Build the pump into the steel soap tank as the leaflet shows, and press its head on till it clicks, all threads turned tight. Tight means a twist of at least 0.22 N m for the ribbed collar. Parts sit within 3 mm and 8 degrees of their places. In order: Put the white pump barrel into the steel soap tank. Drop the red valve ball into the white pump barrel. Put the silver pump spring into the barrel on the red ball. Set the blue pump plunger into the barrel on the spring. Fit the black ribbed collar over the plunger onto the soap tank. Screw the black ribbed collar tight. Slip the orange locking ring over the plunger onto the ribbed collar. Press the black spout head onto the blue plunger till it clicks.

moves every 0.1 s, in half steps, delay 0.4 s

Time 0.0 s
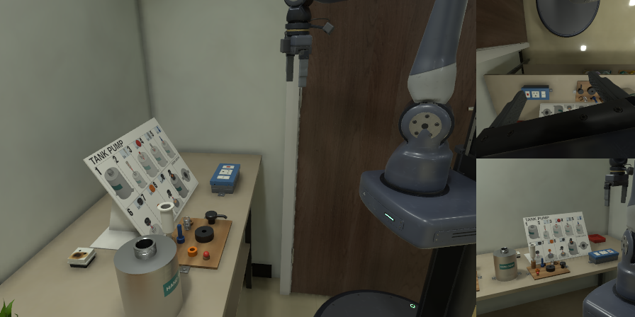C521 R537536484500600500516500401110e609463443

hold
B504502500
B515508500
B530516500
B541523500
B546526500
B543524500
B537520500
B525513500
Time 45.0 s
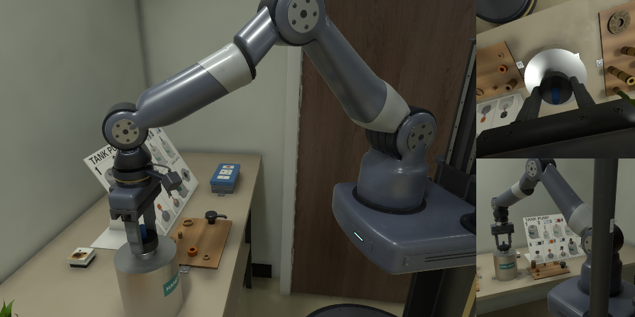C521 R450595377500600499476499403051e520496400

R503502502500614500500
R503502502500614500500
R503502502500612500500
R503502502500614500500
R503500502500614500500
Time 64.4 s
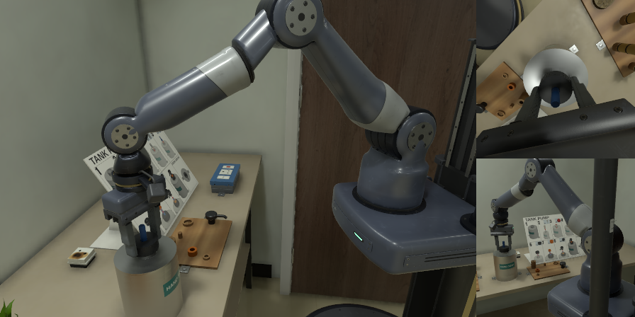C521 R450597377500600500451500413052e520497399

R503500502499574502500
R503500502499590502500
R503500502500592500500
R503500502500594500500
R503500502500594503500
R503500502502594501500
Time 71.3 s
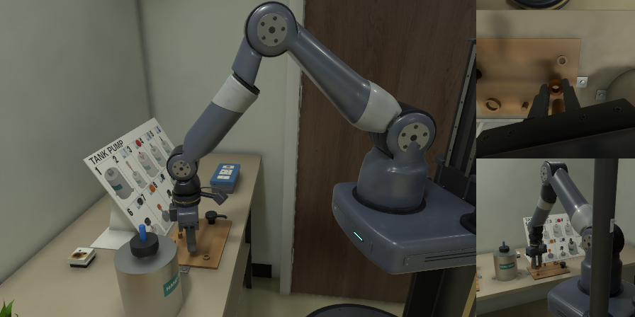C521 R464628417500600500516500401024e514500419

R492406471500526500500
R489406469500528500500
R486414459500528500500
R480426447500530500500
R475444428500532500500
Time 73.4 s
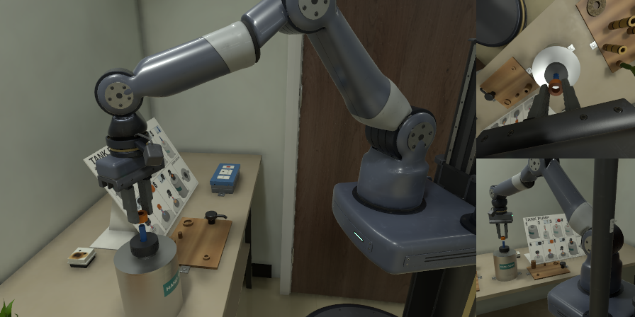C521 R450581377500600500453500412024e525491401

R503514502
R503510502
R502506501
hold
hold
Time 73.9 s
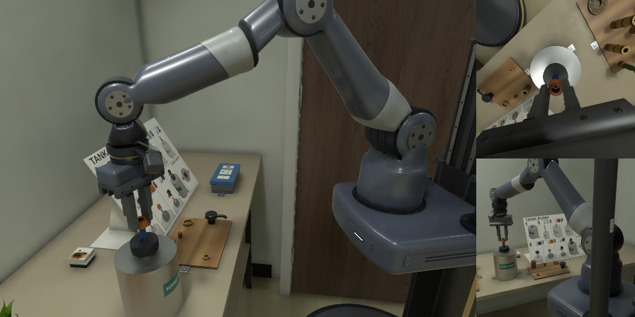C521 R450584377500600500453500412024e524492401

hold
R503506502
R503514502
R502522501
R502522501
R502520501
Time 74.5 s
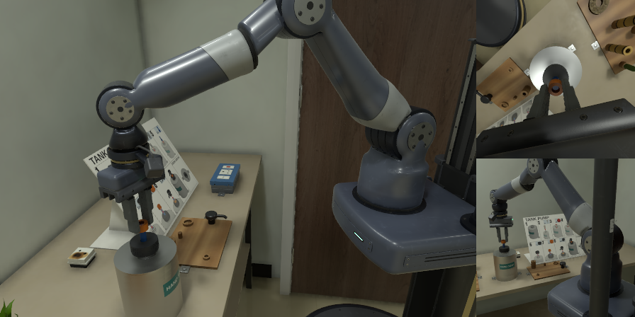C521 R450586377500600500453500412024e523493400

R503512502
R503504502
R502500501
hold
hold
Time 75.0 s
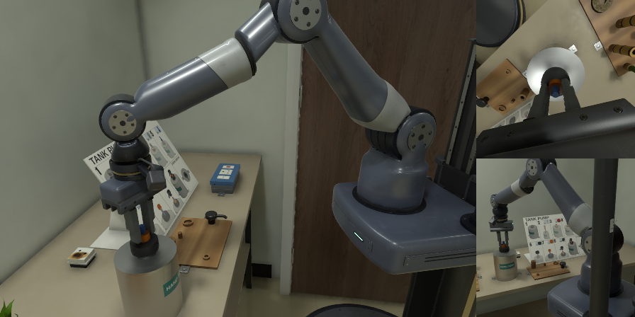C521 R450592377500600500453500412024e521495400

R500500503500500500529
hold
hold
hold
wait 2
R502490501
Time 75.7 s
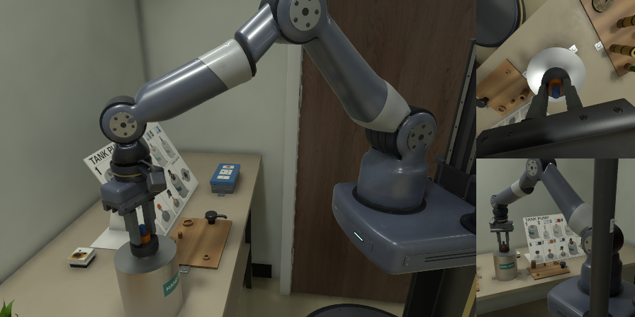C521 R450592377500600500453500412033e521495400

R502474501
R505454506
R508436519
R514440544
R525466577
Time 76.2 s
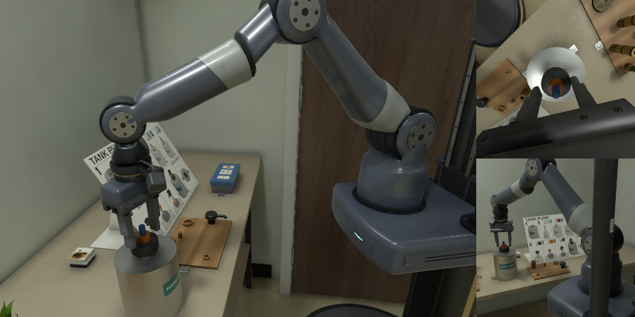C521 R450592377500600500453501412053e521495400

R532492597
R535506605
R535516600
R534526597
R533538595
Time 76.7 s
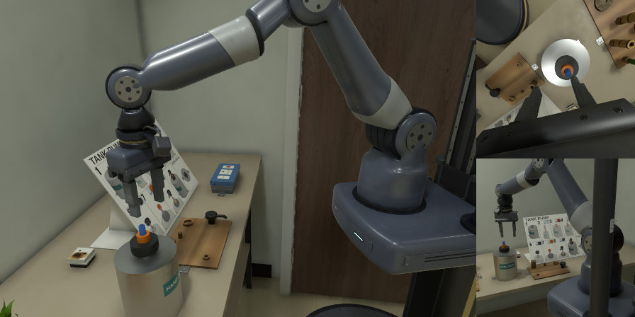C521 R453579386500600500453500412053e527487406

R529546590
R530552589
R530554589
R530554586
R530556586
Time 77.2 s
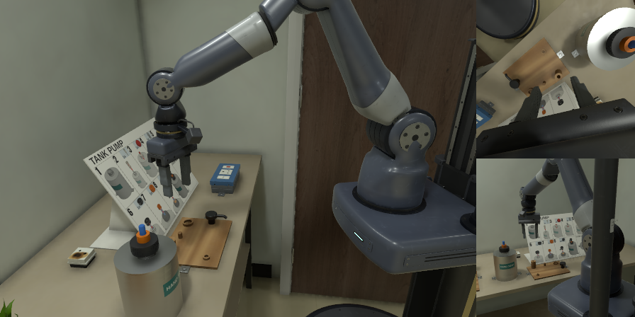C521 R461585413500600500453500412053e532482418

R528556585
R526554578
R521554564
R516554545
R511546526
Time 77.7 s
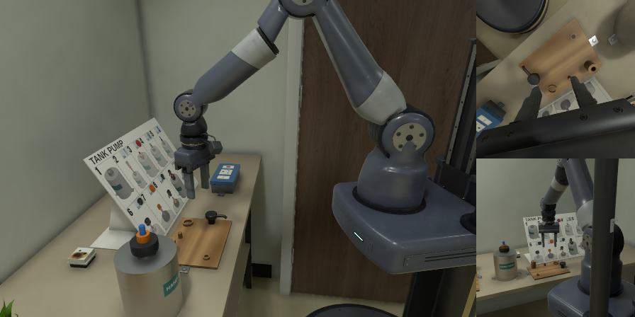C521 R469600437500600500453500412053e529484429

R506534512
R502522504
hold
hold
hold
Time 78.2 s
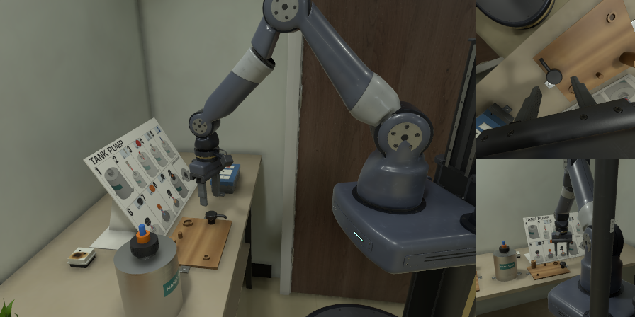C521 R473614452500600500453500412053e524491438

R503498500
R503502500
R500514500
R500528500
R502536501
R502540501
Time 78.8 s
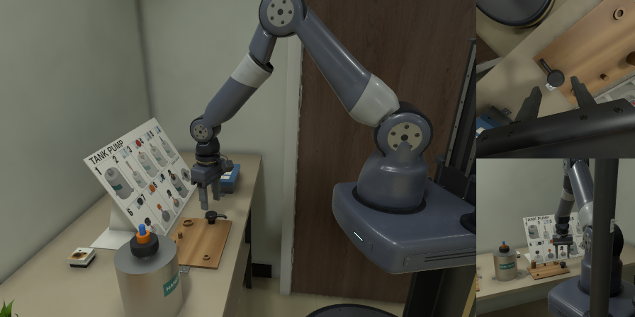C521 R473618453500600500453500412053e522492439

R500534500
R500526500
hold
R502504501
hold
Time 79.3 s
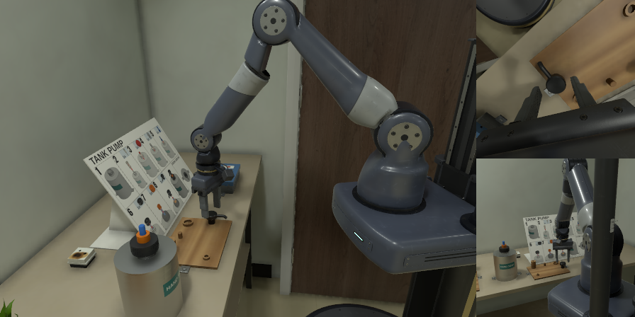C521 R473625453500600500453500412053e518497440

hold
R501498498500500500460
R501498498500500500460
R502498501499500502460
R502498501499500502460
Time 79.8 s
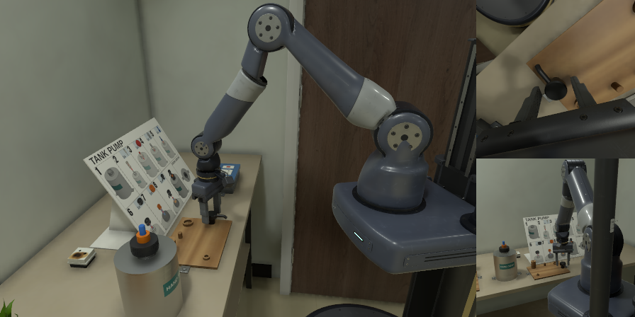C521 R473630453500600500453500412053e516500441

R503498500500500500500
hold
R500496500
R500482500
R500464500
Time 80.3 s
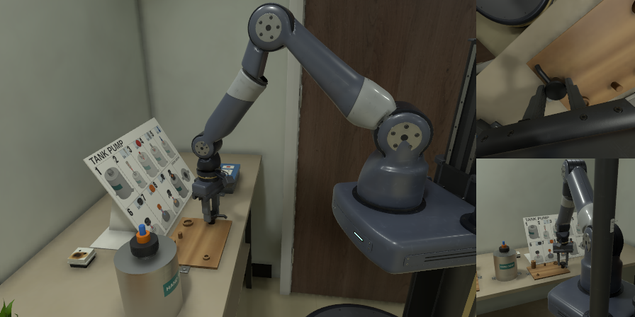C521 R473630453500600500453500412034e516500441

R501436496
R498414489
R491408468
R482414444
R477424427
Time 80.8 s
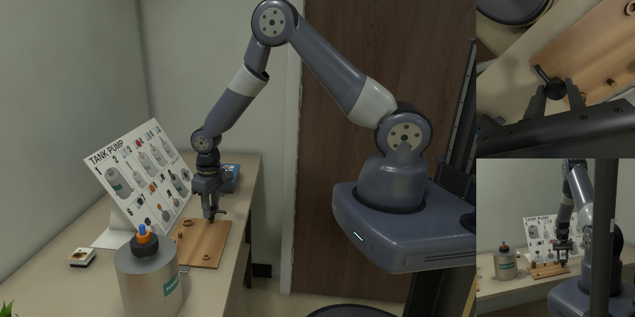C521 R473624453500600500453500412034e518497440

R476430419
R474430415
R474432415
R473432417
R474432415
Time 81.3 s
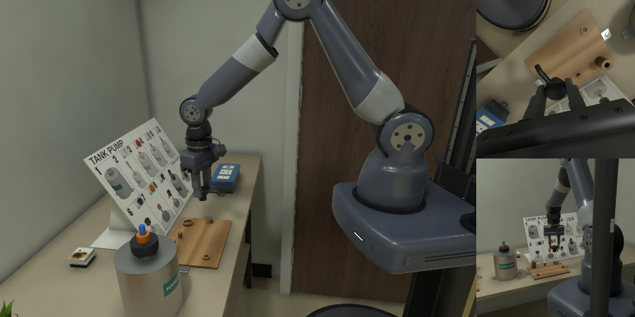C521 R469601439500600500453500412034e529485431

R474438415
R472444408
R470458404
R470472401
R470484401
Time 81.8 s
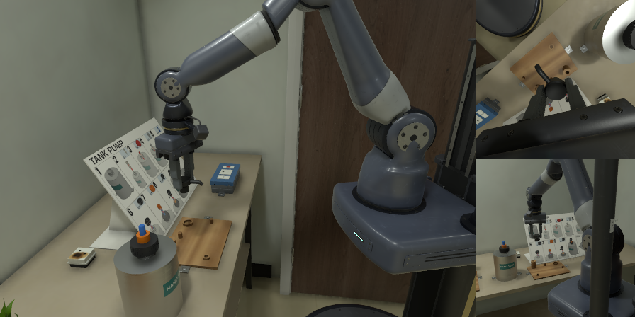C521 R462582416500600500453500412034e534480420

R470494404
R474500415
R481506435
R491514463
R498520486
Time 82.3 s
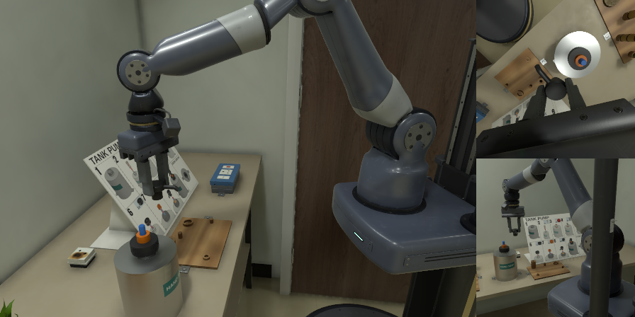C521 R455574392500600500453501412034e531484409

R501512498
R502504501
hold
hold
R502504504
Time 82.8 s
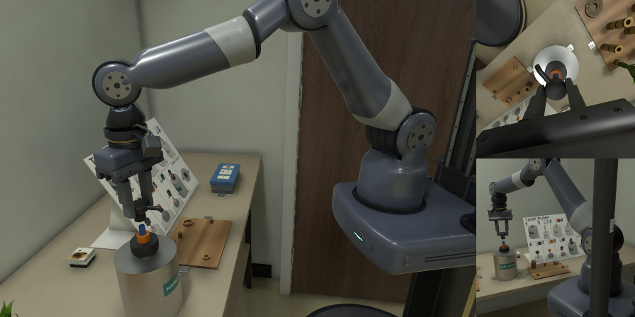C521 R450577377500600500453500412034e526490401

R501510506
R502514504
R503514502
R502514501
R502514501
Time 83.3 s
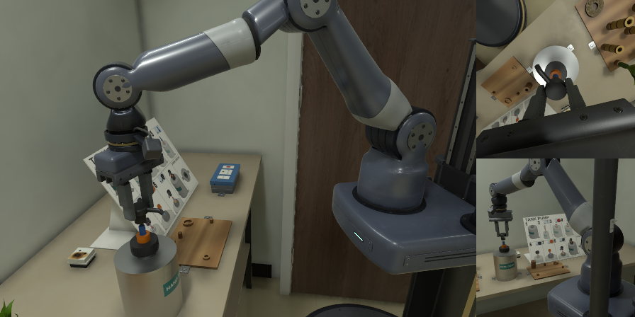C521 R450579377500600500453500412034e525490401

hold
hold
R500500503
R500484503
R502460501
R502442501
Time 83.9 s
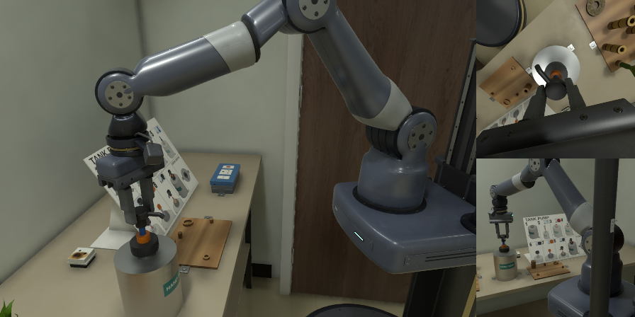C521 R450580377500600500453500412034e525491401

R502450501
R502466501
R502484501
R502494501
hold
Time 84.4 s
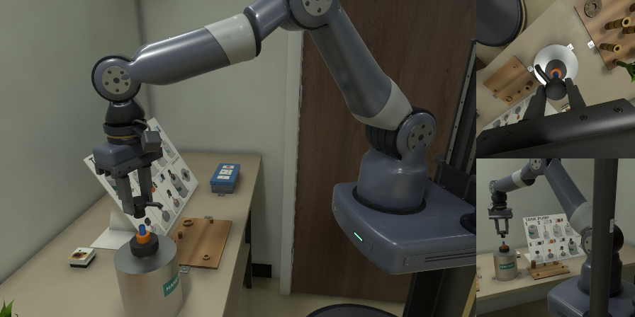C521 R450574377500600500453500412034e526489402

hold
R502508501
R503520500
R504534501
R503544502
R503542502
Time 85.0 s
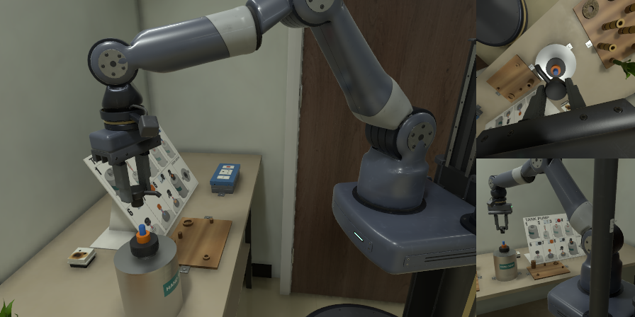C521 R450569377500600500453500412034e527488402

R502530501
R502520501
R502516501
R502510501
hold
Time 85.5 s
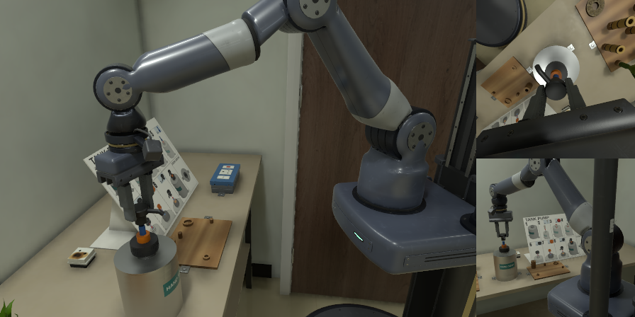C521 R450580377500600500453500412034e525491401

hold
R503514502
R502522504
R502530504
R502532504
R502538504
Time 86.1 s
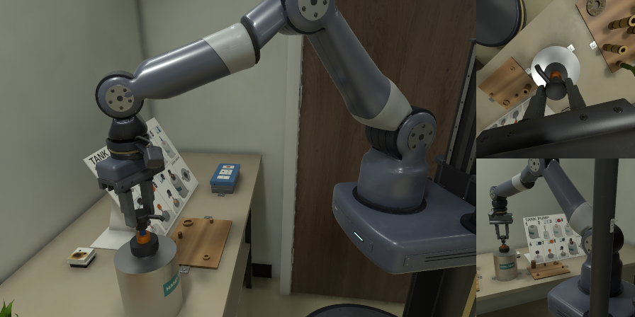C521 R450582377500600500453500412034e524491401

R502542504
R503536502
R503532502
R503516502
R503500502
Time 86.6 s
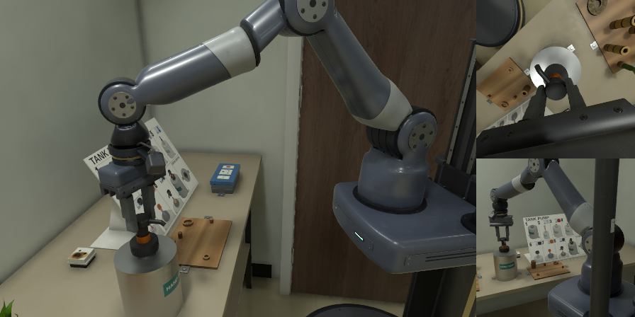C521 R450585377499600499453499412035e523492401

R502496504
R502496504
hold
hold
R503496502500500500526
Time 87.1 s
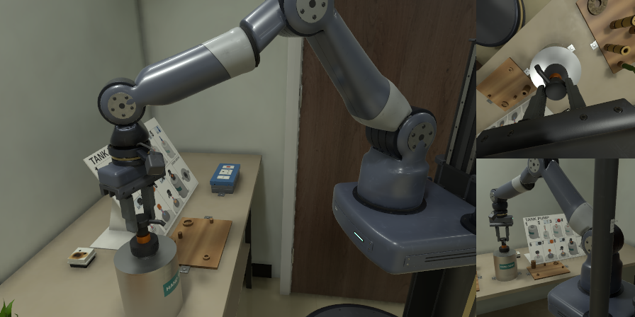C521 R450585377500600500453500412034e524492401

hold
hold
hold
hold
hold
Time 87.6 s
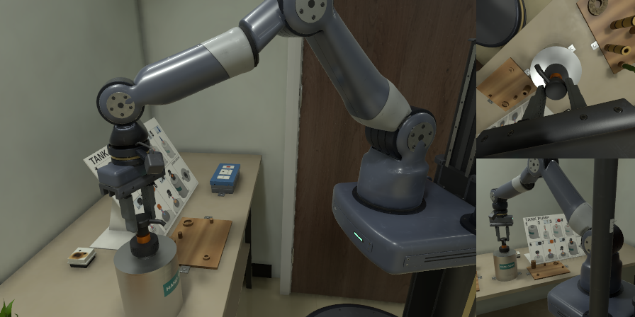C521 R450584377500600500453500412040e524492401

R502492501
R502478501
R502460501
R502440501
R502432501
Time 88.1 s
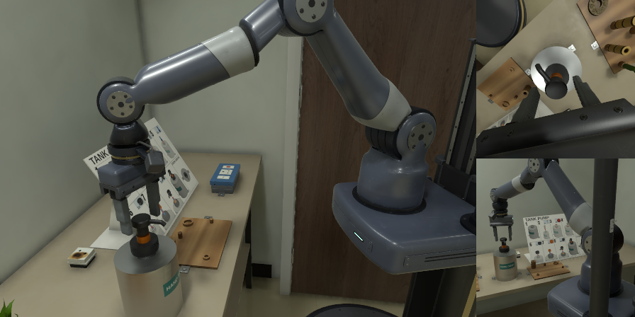C521 R450584377500600500453500412060e524492401

R502436501
R500450503
R500464503
R502480501
hold
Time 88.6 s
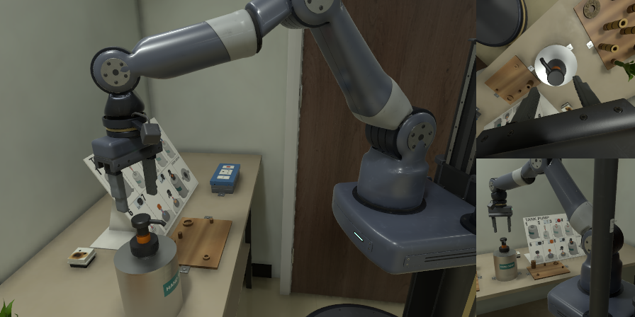C521 R450571377500600500453500412060e527489402

hold
hold
hold
hold
hold
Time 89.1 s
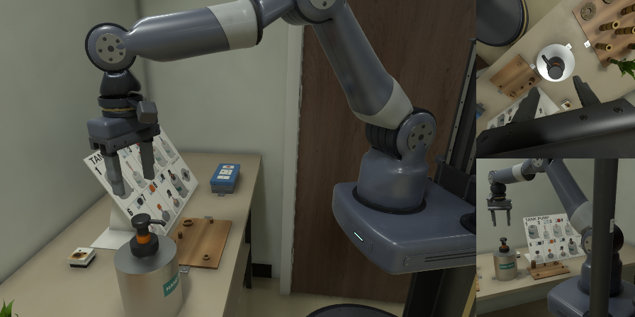C521 R450564377500600500453500412060e528487402

hold
hold
hold
hold
hold
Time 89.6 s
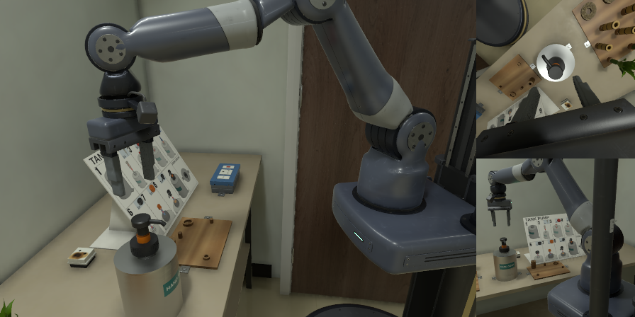C521 R450564377500600500453500412060e528487402

hold
hold
hold
hold
hold
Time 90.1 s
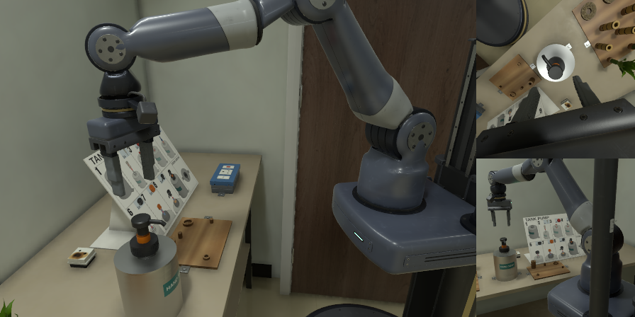C521 R450564377500600500453500412060e528487402

done
